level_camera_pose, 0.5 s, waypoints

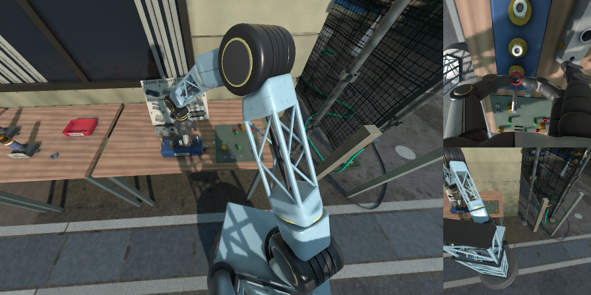R -194 704 549, 3 100 -3, -6 3 100, 19, tips 0 -24 157, 30 95 176, 0 19 160, -30 94 176. Base. Camera 1627, 0 82 57, 100 0 0
R451676387503600497494503600019t500500500i500500500m500500500r500500500 B500500500

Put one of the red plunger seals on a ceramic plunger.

R451682387503600497494503600005t500511495m500482492
